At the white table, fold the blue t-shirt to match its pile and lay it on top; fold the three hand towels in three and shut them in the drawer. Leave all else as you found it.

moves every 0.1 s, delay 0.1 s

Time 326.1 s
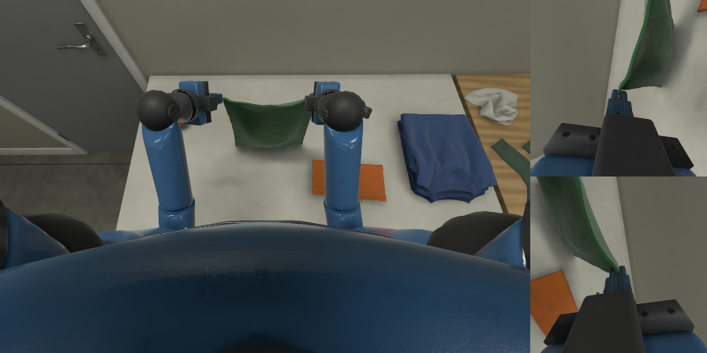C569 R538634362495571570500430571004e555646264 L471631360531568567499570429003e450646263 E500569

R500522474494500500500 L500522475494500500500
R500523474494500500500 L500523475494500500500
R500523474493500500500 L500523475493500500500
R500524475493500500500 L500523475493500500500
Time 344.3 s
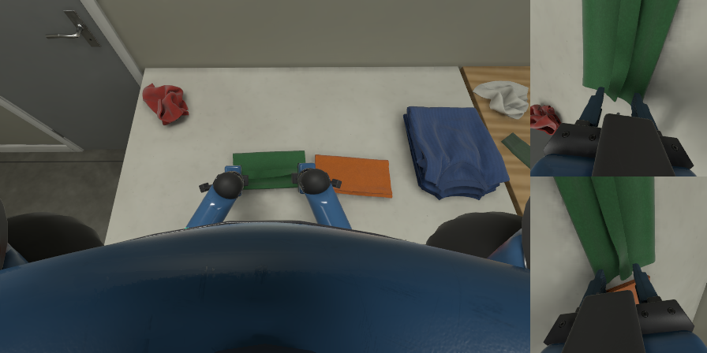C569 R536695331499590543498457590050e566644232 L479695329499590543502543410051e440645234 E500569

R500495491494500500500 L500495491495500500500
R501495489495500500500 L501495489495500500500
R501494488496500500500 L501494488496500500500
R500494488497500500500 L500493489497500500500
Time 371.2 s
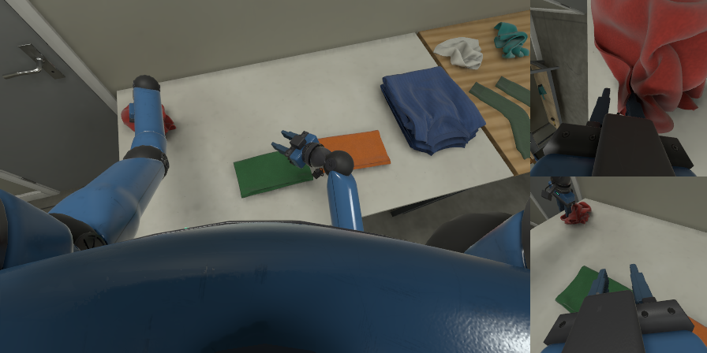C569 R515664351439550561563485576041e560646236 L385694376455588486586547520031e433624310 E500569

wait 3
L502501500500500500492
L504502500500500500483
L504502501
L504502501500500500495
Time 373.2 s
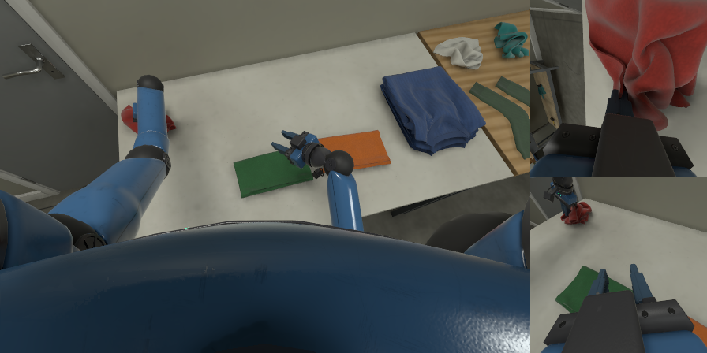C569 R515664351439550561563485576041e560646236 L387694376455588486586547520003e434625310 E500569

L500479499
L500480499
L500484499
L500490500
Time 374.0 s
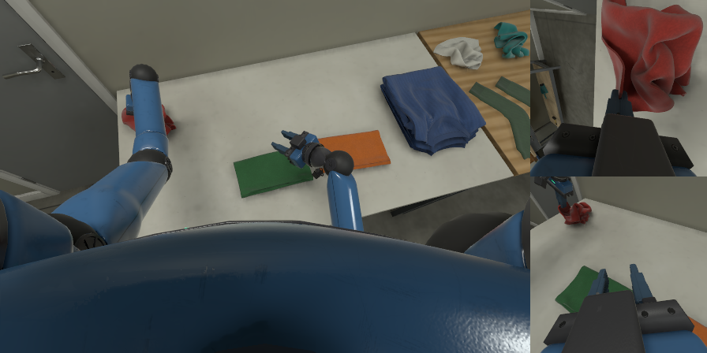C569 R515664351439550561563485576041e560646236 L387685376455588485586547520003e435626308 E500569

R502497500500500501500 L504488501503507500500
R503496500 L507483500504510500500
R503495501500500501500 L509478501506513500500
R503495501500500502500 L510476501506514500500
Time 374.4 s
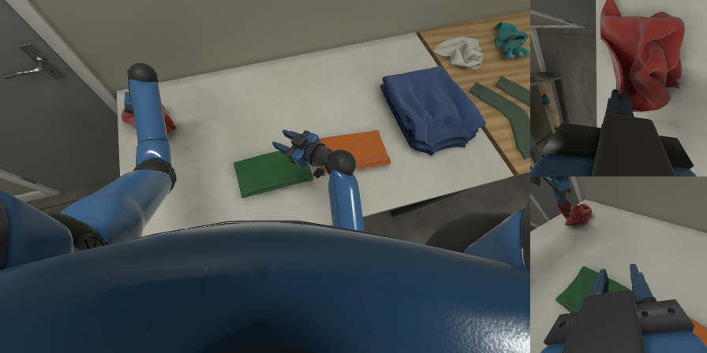C569 R516663351438549561563486576041e559646237 L390677377454589498588546510003e437632301 E500569

R504495501500500502503 L511476501506514500500
R504495501 L511477501506514500500
R503495501500500501500 L512477501505515500500
R503496501500500502500 L512476502505514500500
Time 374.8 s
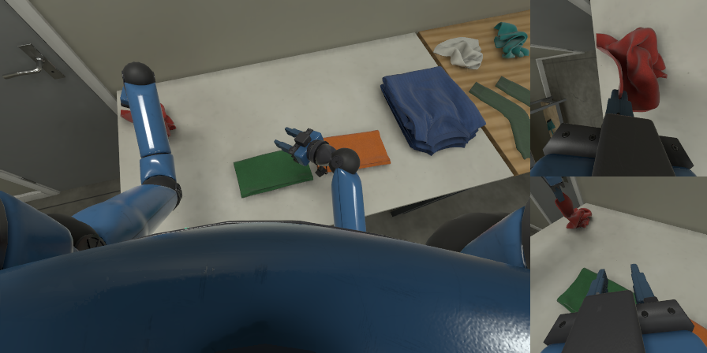C569 R517661351437548561564487576044e559646237 L395667378456588516589546495003e440637293 E500569

R503495501 L512476502506514499500
R503495501500500501500 L513477502506514499500
R503495501500500501500 L513476502506513500500
R503496501500500502500 L514476502506513500500
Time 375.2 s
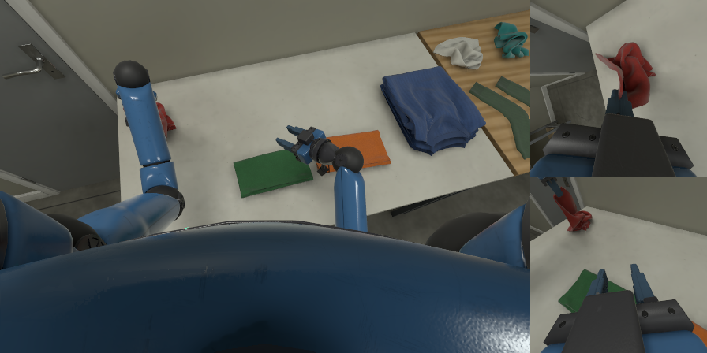C569 R519659352436547561564489576044e558646238 L401656379461586533587546481003e441639289 E500569

R504496501 L514477502506514499500
R504495501499500501500 L514477502505514499500
R503495501499500501500 L515476503506514499500
R503496501500500501500 L516476503506514500500
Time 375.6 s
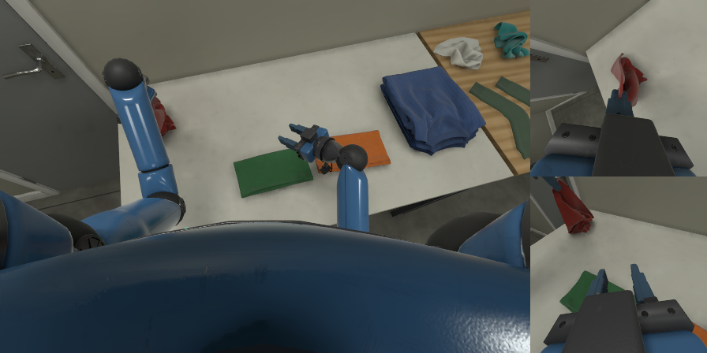C569 R520657353435546560564491576044e558646239 L408646380471583548581548467003e441640286 E500569

R503496501500501502500 L516476502506514500500
R503495501 L517477502506515499500
R503495501500500501500 L517477502506515499500
R503496501500500501500 L517476502506515500500
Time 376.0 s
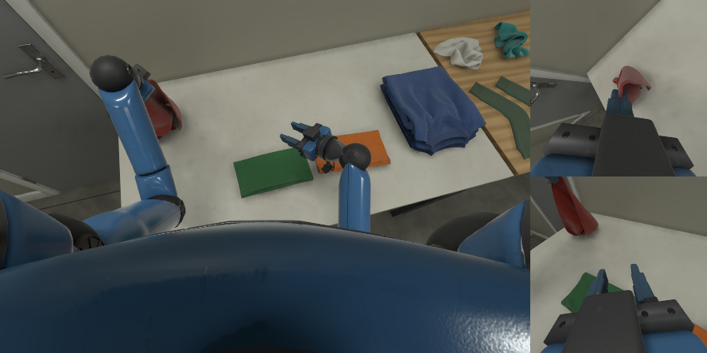C569 R521655353434544561565492576044e557646239 L415636381483578560573551454003e441640285 E500569

R503496500500500502500 L518476502506515500500
R503496501 L518477502506514500500
R503496501500500501500 L518477501506514499500
R503496501500500501500 L519476501506514499500
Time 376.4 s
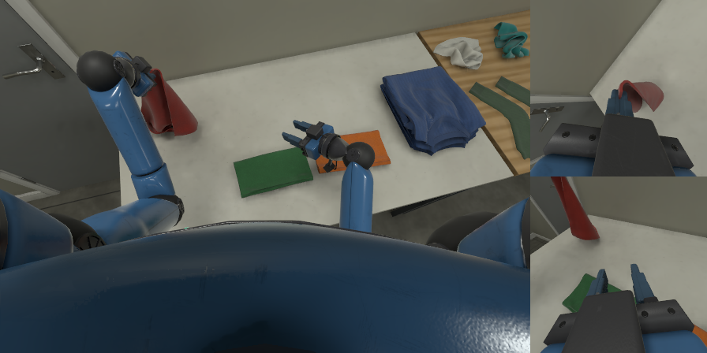C569 R523653353433543561565494576044e557646240 L423625381498572569562556444003e440640286 E500569

R503496501500500501500 L520476501506514500500
R503496501500500501500 L520477501506514500500
R503495501500500502500 L521477501506514499500
R503495500 L521476501506513499500
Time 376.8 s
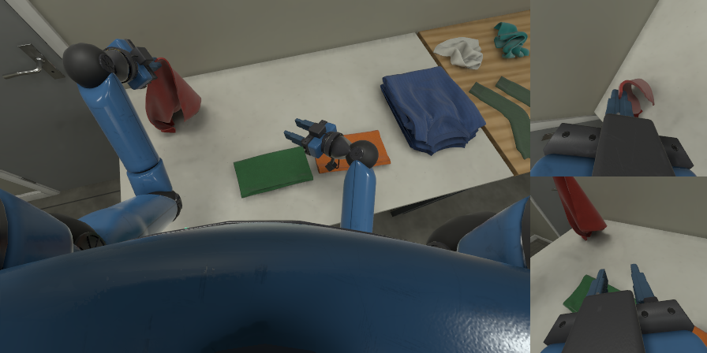C569 R524651354432542561565495576044e557646241 L432615382513565575549561438003e439638289 E500569

R503496500500500501500 L521476501506513499500
R503496501500500501500 L522477501506514499500
R503496501500500501500 L522477500506514500500
R503496501500500501500 L523478500506514500500
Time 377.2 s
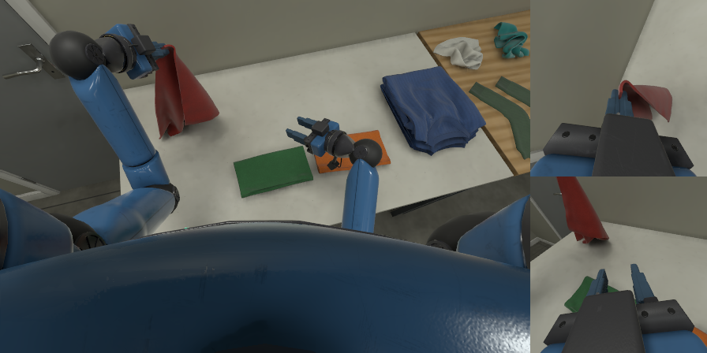C569 R525650354432541561565496576044e557646242 L441605382529558576537566435003e437636294 E500569

R503496501500500502500 L524477500506514499500
R503496500 L524477500506515499500
R503496500500500501500 L524477500506515500500
R503496501500500501500 L524478500506514500500
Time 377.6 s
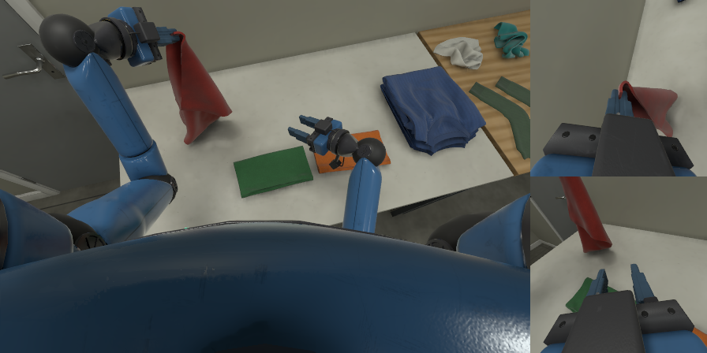C569 R527648354431539561565497576044e556647243 L452595382546552572522572434003e437633300 E500569

R503496501499500501500 L524478499506514499500
R503496501499500501500 L525478499506515499500
R502496501500500501500 L525478499507515500500
R502496500500500501500 L523479499506513500500
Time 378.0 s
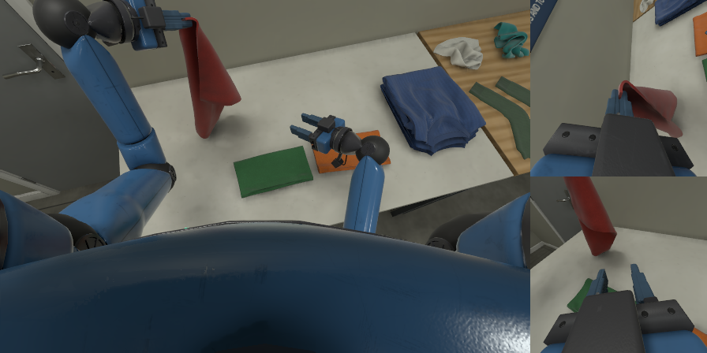C569 R528646355430539560565499576044e556647244 L463585382561545565509578438003e437628306 E500569

R502497500500500501500 L520483499505512499500
R502498500 L515487499504509499500
R501498500500500501500 L510490499503506500500
L505495499
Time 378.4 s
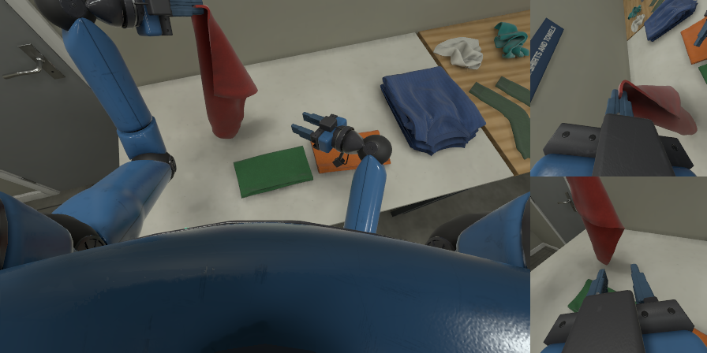C569 R529645355430538560565500576044e556647244 L470579382570541559501582442003e437625310 E500569

L502499499501501500500
hold
hold
hold
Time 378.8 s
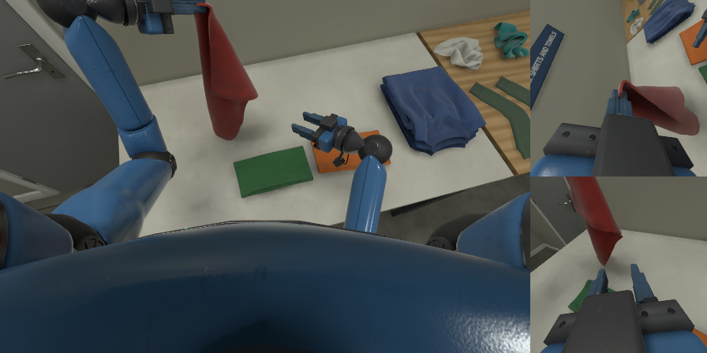C569 R529645355430537560565500576044e556647245 L471579382571540558500582443003e437625310 E500569

hold
R501500500
L500499500
hold
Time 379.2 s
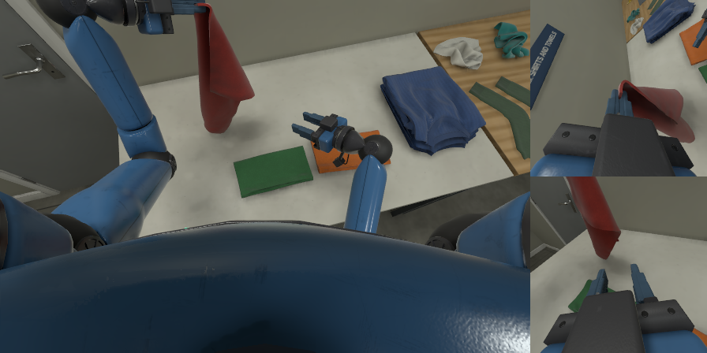C569 R529645355430538560565500576044e556647245 L470579382571540558500582443003e437625310 E500569

hold
hold
hold
hold
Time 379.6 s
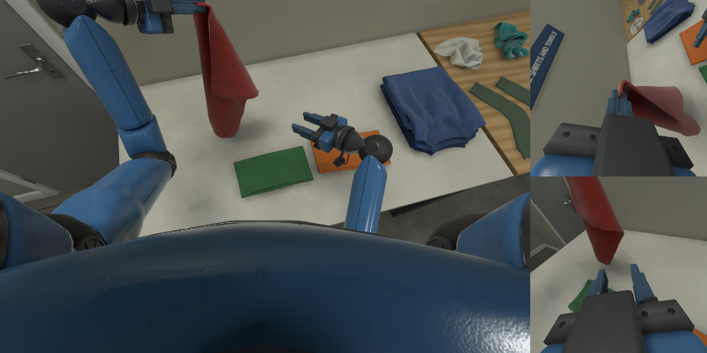C569 R529645355430538560565500576044e556647245 L470579382571540558500582443003e437625310 E500569

hold
hold
hold
hold
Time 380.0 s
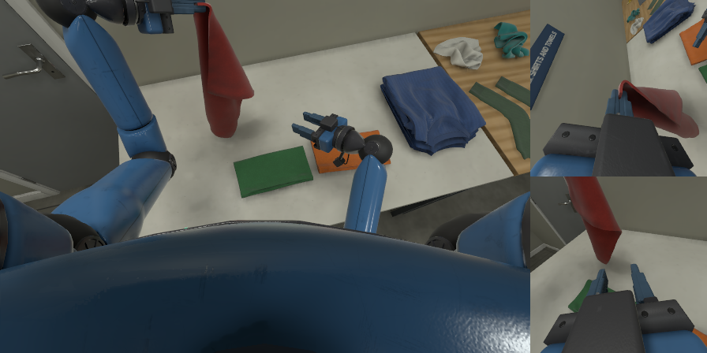C569 R529645355430538560565500576044e556647245 L470579382571540558500582443003e437625310 E500569

hold
hold
hold
hold
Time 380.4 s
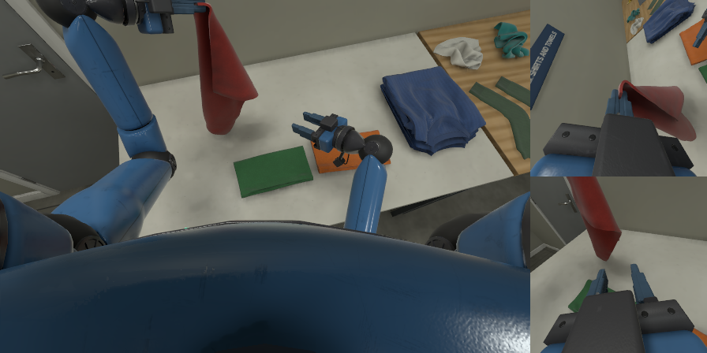C569 R529645355430538560565500576044e556647245 L470579382571540558500582443003e437625310 E500569

hold
hold
hold
hold
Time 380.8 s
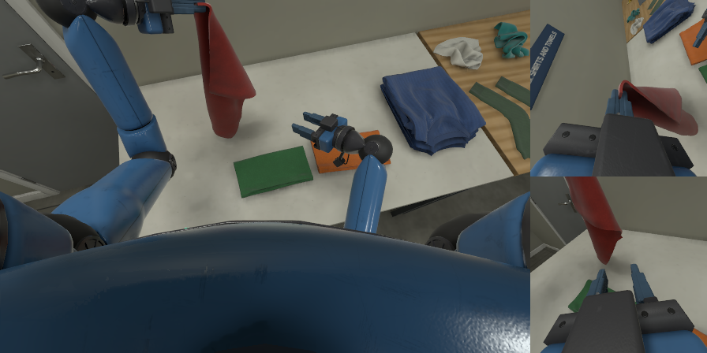C569 R529645355430538560565500576044e556647245 L470579382571540558500582443003e437625310 E500569

hold
hold
hold
hold
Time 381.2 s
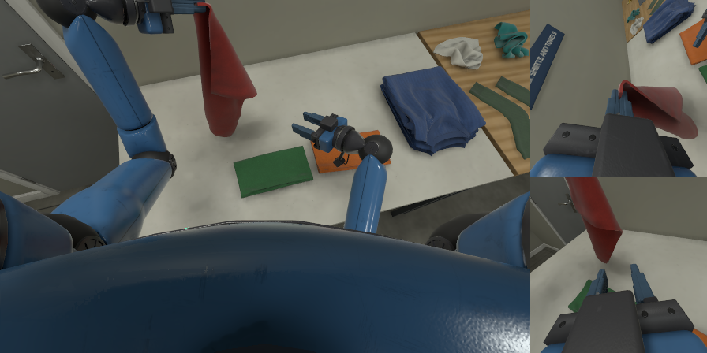C569 R529645355430538560565500576044e556647245 L470579382571540558500582443003e437625310 E500569

hold
hold
hold
hold
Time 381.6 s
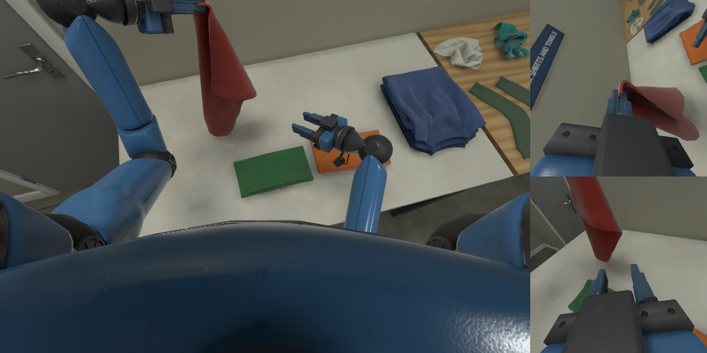C569 R529645355430538560565500576044e556647245 L470579382571540558500582443003e437625310 E500569

hold
hold
hold
hold
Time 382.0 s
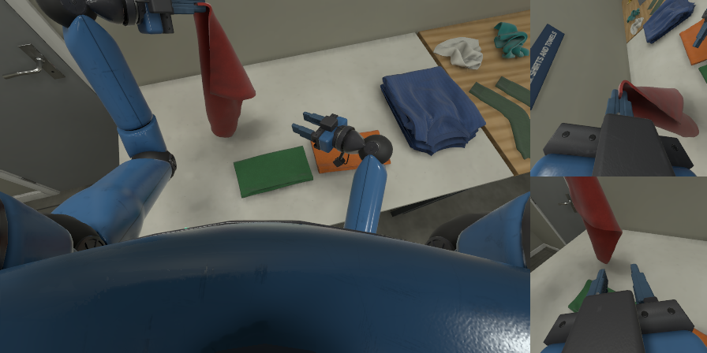C569 R529645355430538560565500576044e556647245 L470579382571540558500582443003e437625310 E500569

hold
hold
hold
hold
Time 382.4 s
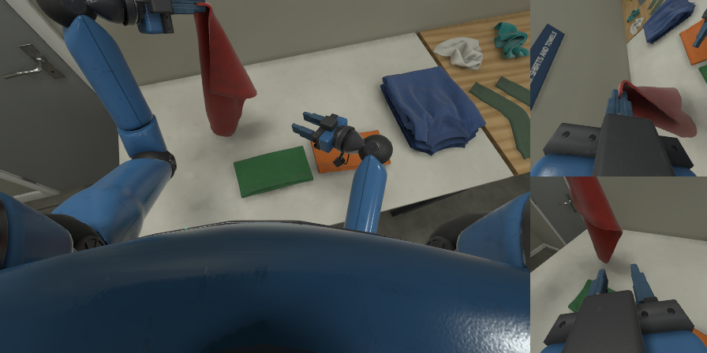C569 R529645355430538560565500576044e556647245 L470579382571540558500582443003e437625310 E500569

hold
hold
hold
hold
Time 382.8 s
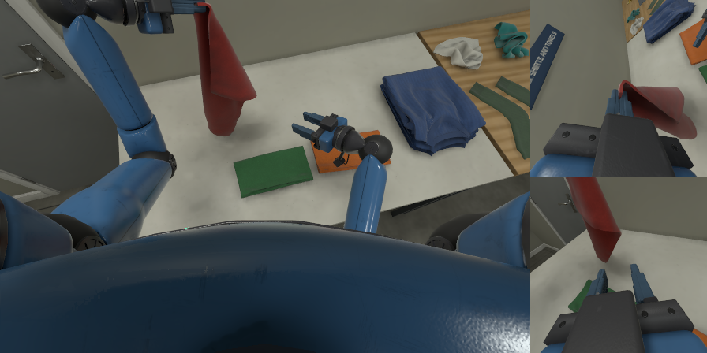C569 R529645355430538560565500576044e556647245 L470579382571540558500582443003e437625310 E500569

hold
hold
hold
hold
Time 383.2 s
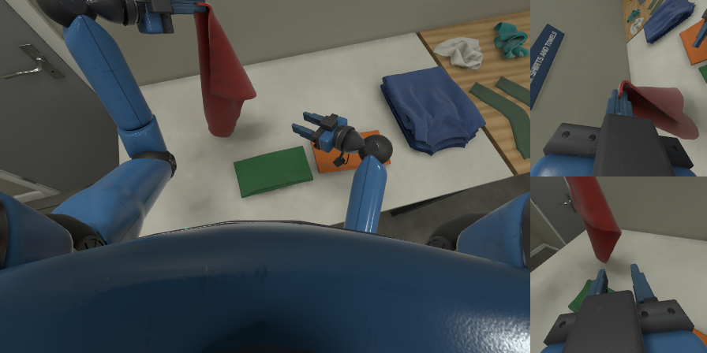C569 R529645355430538560565500576044e556647245 L470579382571540558500582443003e437625310 E500569

hold
hold
hold
hold
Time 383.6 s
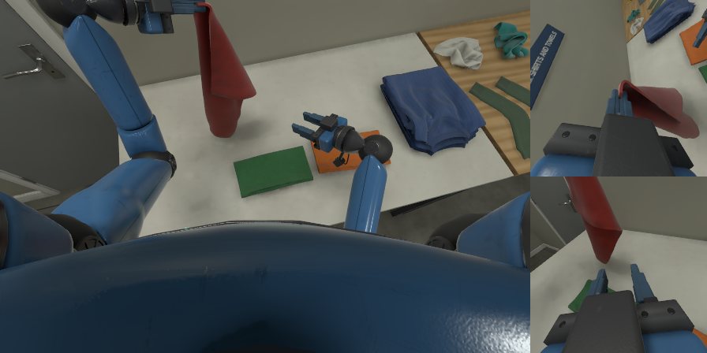C569 R529645355430538560565500576044e556647245 L470579382571540558500582443003e437625310 E500569

hold
hold
hold
hold
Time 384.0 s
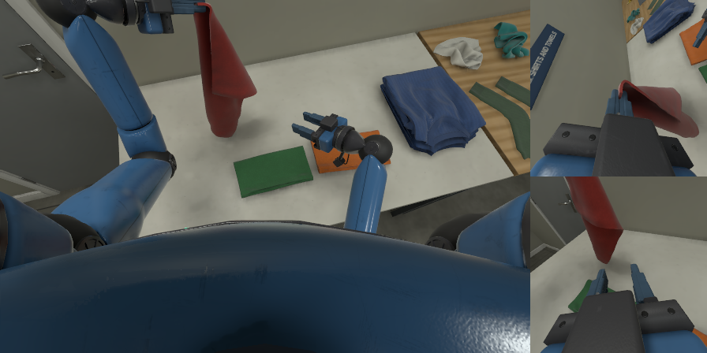C569 R529645355430538560565500576044e556647245 L470579382571540558500582443003e437625310 E500569

hold
hold
hold
hold
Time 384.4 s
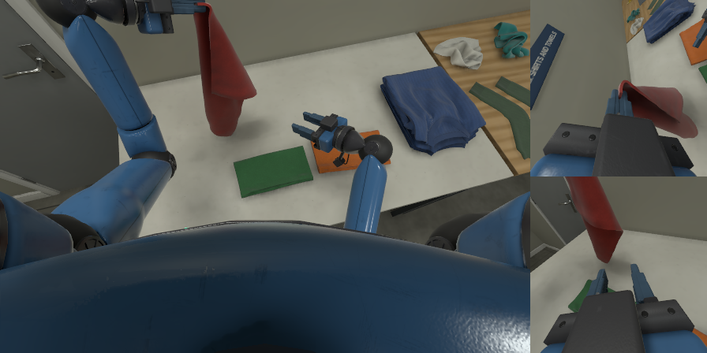C569 R529645355430538560565500576044e556647245 L470579382571540558500582443003e437625310 E500569

hold
hold
hold
hold
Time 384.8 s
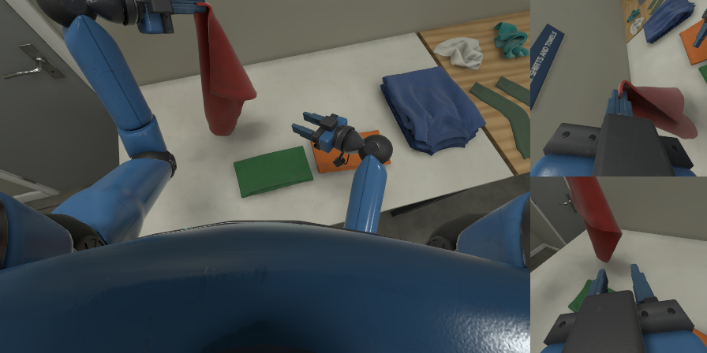C569 R529645355430538560565500576044e556647245 L470579382571540558500582443003e437625310 E500569

hold
R500500501500501500500 L500500501500497499500
R499499502500502500500 L501499502500494499500
R498499503501502500500 L502499503499491499500
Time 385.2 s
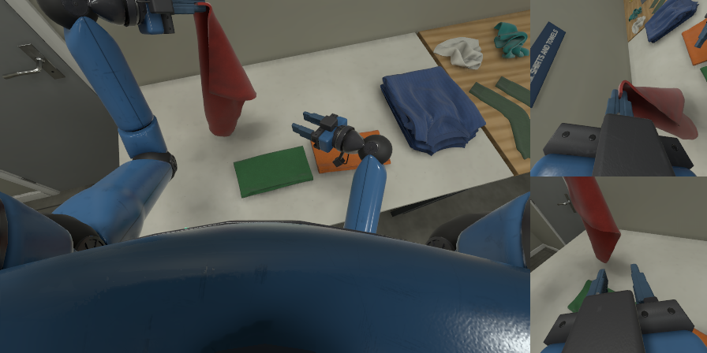C569 R529645356431538561566500575044e556647244 L471579382568540561504582443003e438626309 E500569

R498499504501503500500 L502499505499488498500
R498500504500504501500 L502499506500486497500
R497499504500504501500 L503499506500486497500
R497499505501503500500 L503499505500487497500
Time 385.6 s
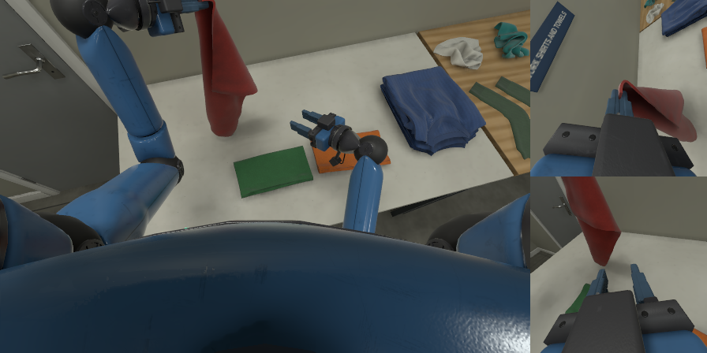C569 R527645358434537565570500571044e557647244 L471579385556538573518581444003e443628307 E500569

R496499506501503500500 L502498505500487497500
R496499506500504500500 L502499506500486497500
R496499505500504500500 L502499506500486498500
R496498505501503501500 L502499505500487498500
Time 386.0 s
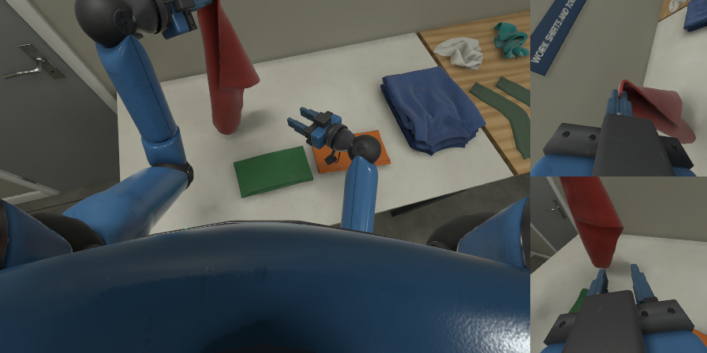C569 R526645360437536569574500567044e557647243 L472579388542537583532580449003e449630306 E500569

R496499505501503501503 L503498505500487497500
R495499505500503500500 L503499506500487497500
R495499505500503500500 L503499506500487497500
R495498506501503501500 L503499506501488497500
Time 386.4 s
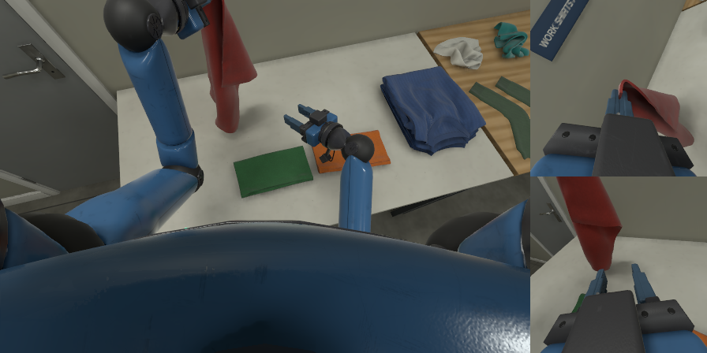C569 R524645363440535572577500564047e558647244 L474578390527535590545578456003e455630305 E500569

R495499506501504500500 L503499505501488497500
R495499505500504500500 L503499505501488497500
R495498505500503501500 L503499505501488497500
R495499506501503501500 L503499505501488497500
